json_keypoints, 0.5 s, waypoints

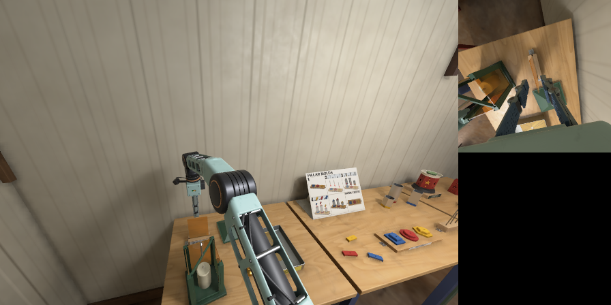R 619 301 226, 0 0 -100, 98 21 0, 33. Base. Camera 13 135 784, 93 0 -37, 0 -100 0
{"arm": {"points": [618.5, 300.1, 345.7, 592.9, 295.0, 225.6, 644.7, 306.4, 225.8]}, "base": [0.0, 0.0, 0.000]}

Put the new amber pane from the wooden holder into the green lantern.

{"arm": {"points": [622.7, 299.2, 288.0, 597.0, 294.7, 167.9, 649.0, 305.3, 168.1]}, "base": [-0.2, 0.0, 0.000]}
